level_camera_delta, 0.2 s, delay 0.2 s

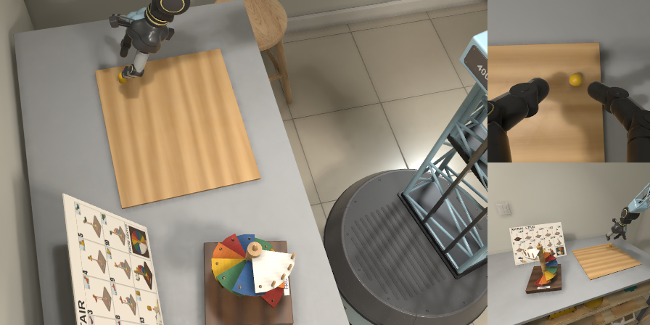R -227 1323 1001, -47 88 -7, -18 -1 98, 44, tips 0 -35 175, 30 125 157, 0 32 178, -30 115 165. Camera 1433, 5 88 47, 100 -6 0

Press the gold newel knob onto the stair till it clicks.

R490529513502506501501t500500500i500499501m500500500r500507494
